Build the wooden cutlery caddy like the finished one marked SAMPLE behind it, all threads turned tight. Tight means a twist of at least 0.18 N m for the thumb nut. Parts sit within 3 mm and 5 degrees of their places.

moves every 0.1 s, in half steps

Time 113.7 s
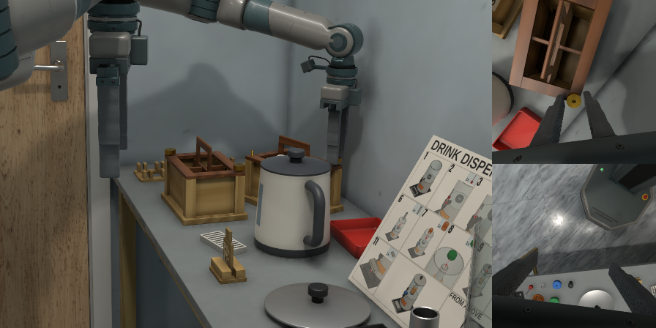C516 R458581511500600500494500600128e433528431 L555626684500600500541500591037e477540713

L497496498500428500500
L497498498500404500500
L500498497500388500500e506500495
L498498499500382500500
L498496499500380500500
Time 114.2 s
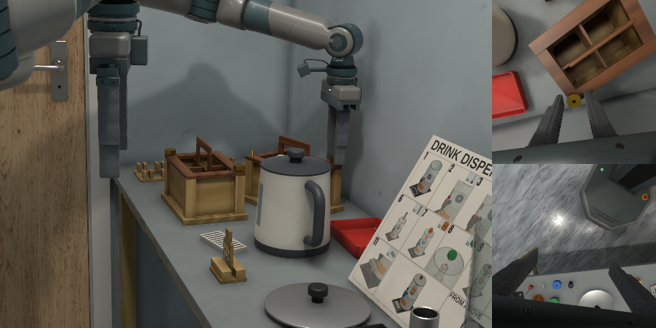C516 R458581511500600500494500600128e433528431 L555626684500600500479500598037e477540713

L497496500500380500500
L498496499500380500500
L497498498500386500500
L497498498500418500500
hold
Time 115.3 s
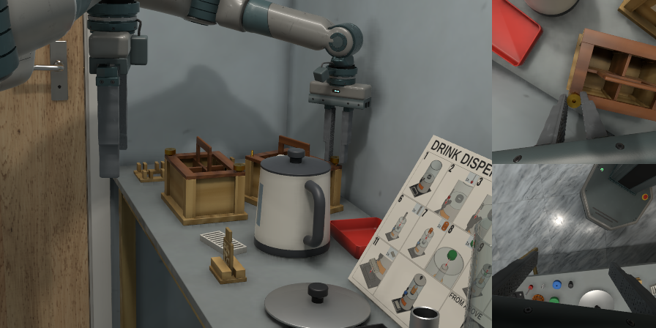C516 R458580511500600500494500600128e433528431 L555626684500600499415500552023e476541713

L498496499501594498500e508492496
L498496499501612498500
L498496499500618500500
L498496499500620500500
L498496499500620500500
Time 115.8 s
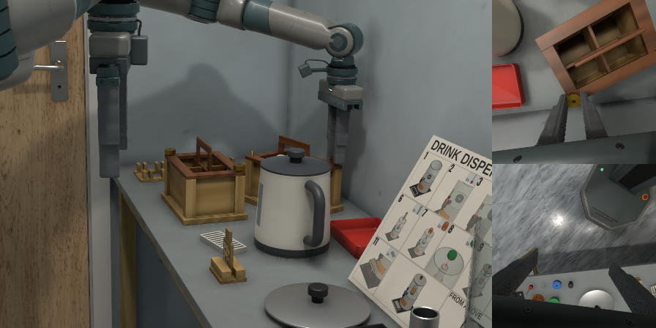C516 R458581511500600500494500600128e433528431 L555626684499600500475500597023e477540713

L498496499501620498500
L498496499501614498500
L498496499500582500500
L498496499500544500500
hold
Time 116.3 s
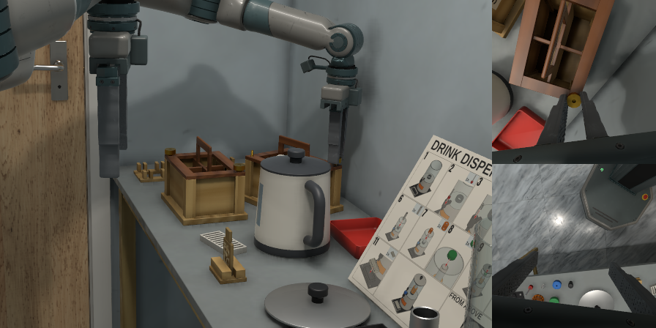C516 R458580511500600500494500600128e433528431 L555626684499600500543500590023e477540713

hold
hold
L498496499500482500514
L498496499500462500500
L497498498500430500500e502500497
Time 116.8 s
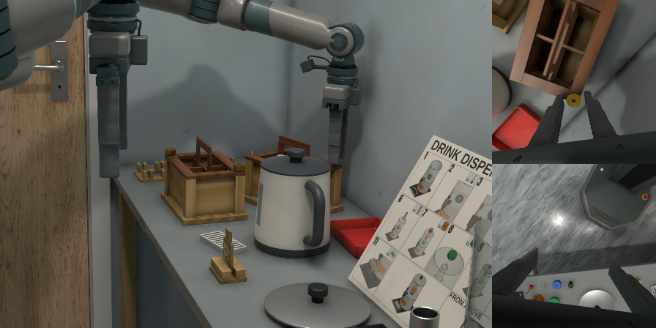C516 R458580511500600500494500600128e433528431 L555626684499600500533500594037e477540713

L496498499500404500500
L496498499501388498500
L497496500500382500500
L497498498500380500500e502500497
L497498498500380500500
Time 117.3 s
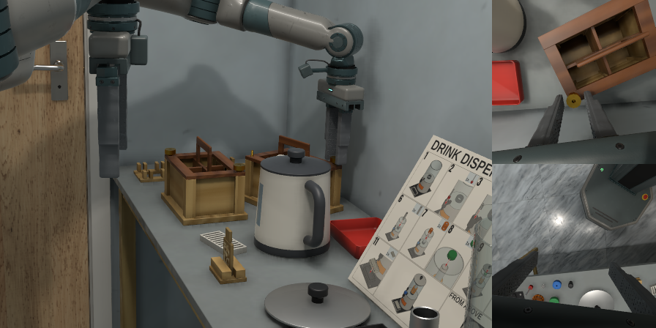C516 R458580511500600500494500600128e433528431 L555626684499600500454500589037e476541713

L498496499500380500500
L498496499500386500500
L498496499500418500500
L497498498
hold
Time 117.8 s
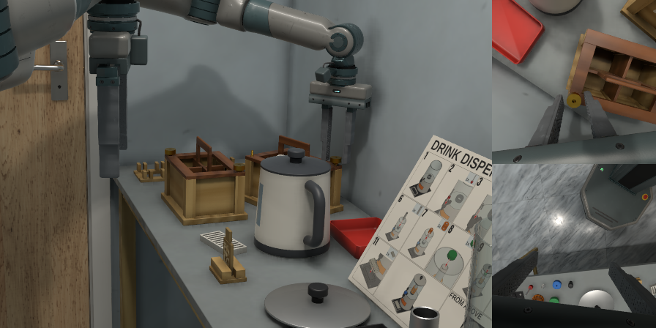C516 R458581511500600500494500600128e433528431 L555626684499600500411499545037e476541713

hold
hold
L498496499500518500463
L498496499500538500500
L498496499500570500500
L498496499501594498500
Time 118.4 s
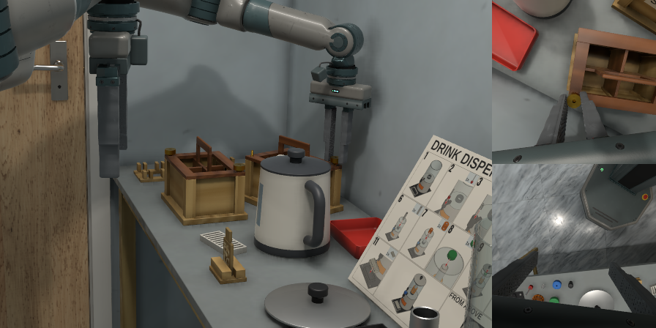C516 R458581511500600500494500600128e433528431 L555626684499600500420499560023e477541713

L498496499501612498500
L498496499500618500500e505494496
L498496499500620500500
L498496499500620500500
L498496499500620500500
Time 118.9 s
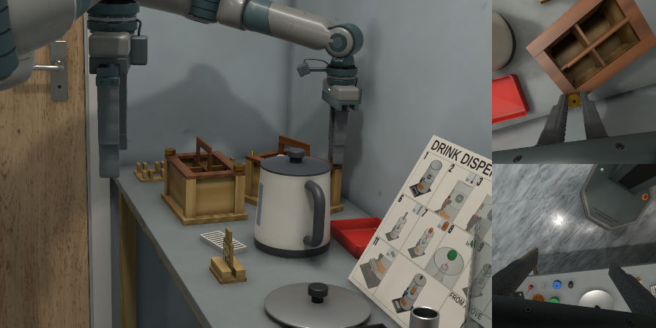C516 R458581511500600500494500600128e433528431 L555626684500600500492500600023e477540713

L498496499500614500500
L498496499500582500500
hold
hold
hold
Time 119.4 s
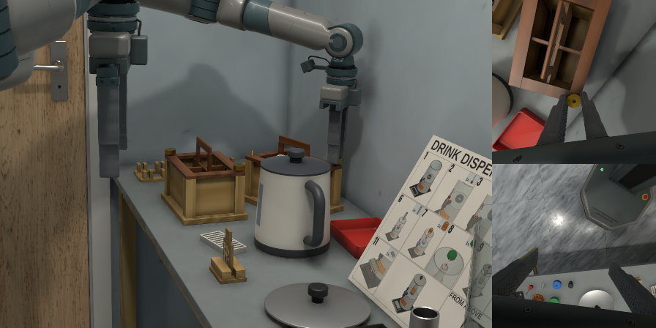C516 R458580511500600500494500600128e433528431 L555626684500600501544500590023e477540713

hold
L498496499498484499514
L498496499498462499500
L496498499500430500500e505496496
L496498499500404500500
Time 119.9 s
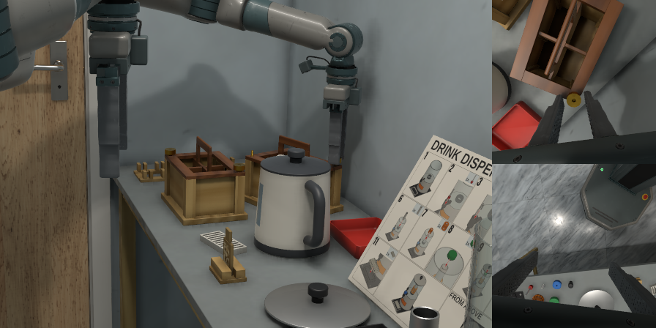C516 R458581511500600500494500600128e433528431 L555626684500600500527500596037e476540713

L496498499500388500500
L497496498500382500500
L497496498500382500500
L498496499500380500500
L498498499500380500500
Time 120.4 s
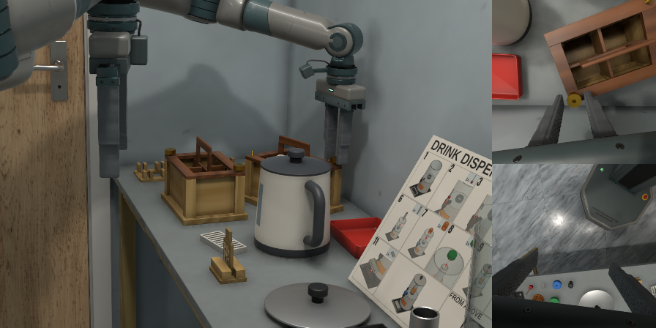C516 R458581511500600500494500600128e433528431 L555626684500600500446500584037e476541713

L498498499500386500500
L497498498500420500500
L498496499500458500500
L496498499500486500500
hold
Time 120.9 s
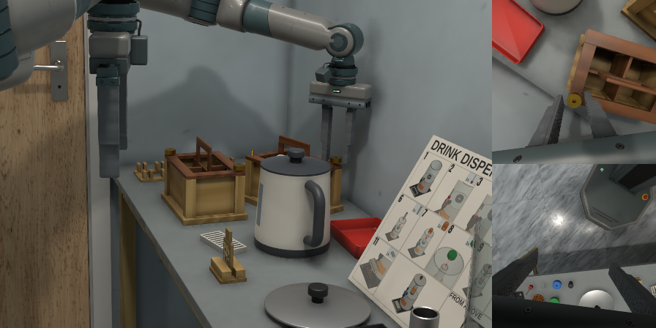C516 R458581511500600500494500600128e433528431 L555626684499600500411500545037e476542713

hold
hold
L498496499500518500463e505494496
L498496499500540500500
L498496499500570500500
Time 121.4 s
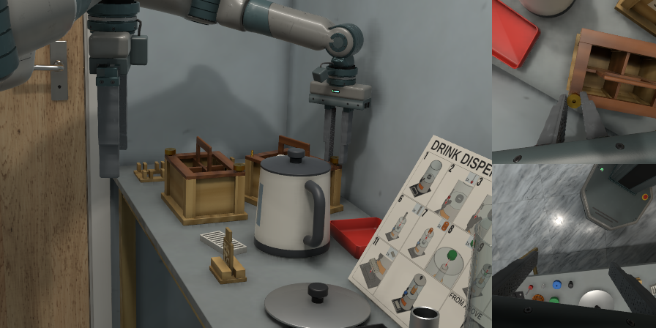C516 R458581511500600500494500600128e433528431 L555626684499600500415499552023e477541713

L498496499500596500500
L498496499500612500500
L498496499500618500500
L498496499498620499500
L498496499498620499500e504492498
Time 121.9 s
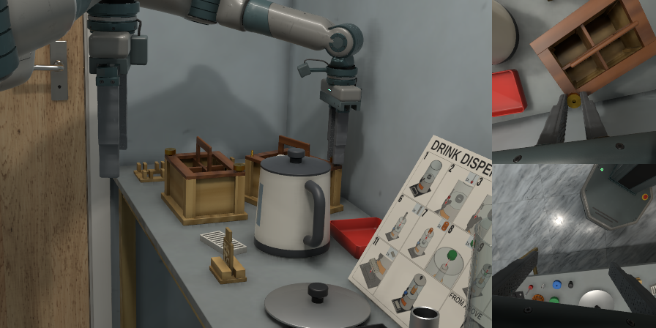C516 R458580511500600500494500600128e433528431 L555626684499600500484500599023e477541713

L498496499500620500500
L498496499500614500500
L498496499500582500500
hold
hold
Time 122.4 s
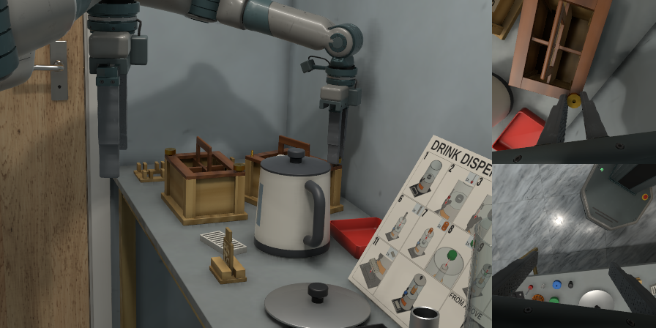C516 R458581511500600500494500600128e433528431 L555626684500600500545500590023e477540713

hold
hold
L498496499500482500514
L498496499500462500500
L497496498500430500500
L497498498500406500500
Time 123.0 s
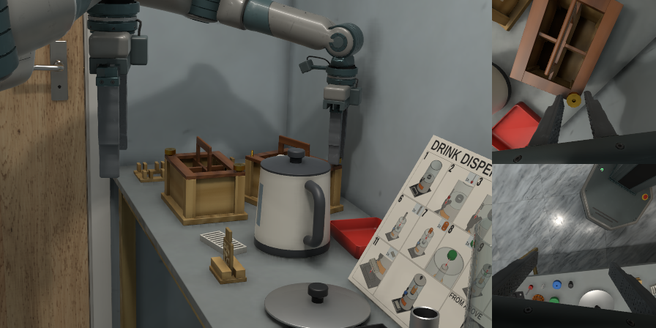C516 R458581511500600500494500600128e433528431 L555626684500600500528500596037e477540713

L497498498500388500500
L497498498500382500500e503502495
L497498498500380500500
L498496499500380500500
L498496499500380500500
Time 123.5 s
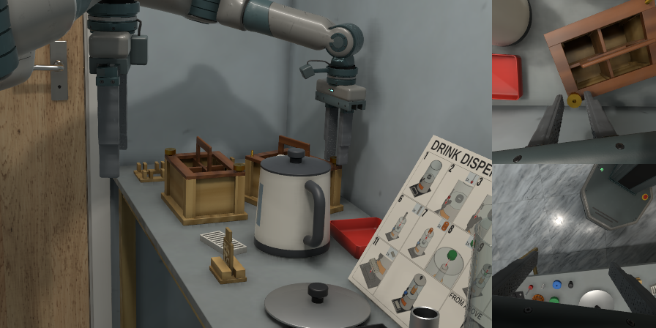C516 R458580511500600500494500600128e433528431 L555626684499600500446500584037e477540713

L497496500500386500500
L497498498501418498500
hold
hold
L497496500500498500500
